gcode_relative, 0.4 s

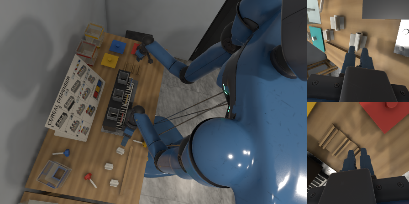R 462 -382 90, 16 -7 -98, -39 -92 0, 14. L 292 176 65, -1 71 -71, 1 -71 -71, 15. Base. Camera 249 336 1179, -1 -39 -92, -90 -40 18

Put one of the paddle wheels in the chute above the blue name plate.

T2 G91 G1 X0.5 Y9.8 Z-10.3 A0.1 B0.0 C0.8 S14.9
